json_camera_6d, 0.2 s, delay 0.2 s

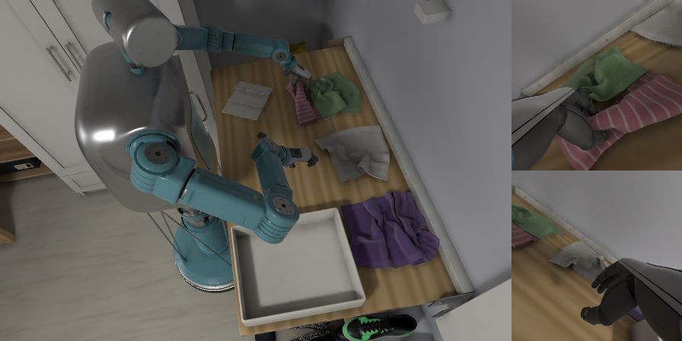R 160 -24 1224, 18 36 91, 96 -25 -9, 40, tips 15 19 124, 21 74 125, 4 74 125. L 192 -345 1521, -5 69 72, -96 17 -23, 15, tips 15 -32 124, 21 -62 125, 4 -61 125. Base. Camera 1915, -11 -54 -84
{"right": {"position": [0.160, -0.024, 1.224], "rotation": [-0.197, -0.898, 0.394, 0.965, -0.249, -0.086], "gripper": 0.040, "thumb": [0.015, 0.019, 0.124], "index": [0.021, 0.074, 0.125], "middle": [0.004, 0.074, 0.125]}, "left": {"position": [0.192, -0.345, 1.521], "rotation": [0.280, 0.706, -0.650, -0.959, 0.167, -0.231], "gripper": 0.015, "thumb": [0.015, -0.032, 0.124], "index": [0.021, -0.062, 0.125], "middle": [0.004, -0.061, 0.125]}, "base": [0.000, 0.000, 0.000]}

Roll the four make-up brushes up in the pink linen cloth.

{"right": {"position": [0.160, -0.024, 1.224], "rotation": [-0.197, -0.898, 0.395, 0.965, -0.249, -0.085], "gripper": 0.040, "thumb": [0.015, 0.019, 0.124], "index": [0.021, 0.074, 0.125], "middle": [0.004, 0.074, 0.125]}, "left": {"position": [0.190, -0.344, 1.524], "rotation": [0.280, 0.708, -0.649, -0.960, 0.188, -0.209], "gripper": 0.029, "thumb": [0.015, -0.022, 0.124], "index": [0.021, -0.068, 0.125], "middle": [0.004, -0.068, 0.125]}, "base": [0.000, 0.000, 0.000]}
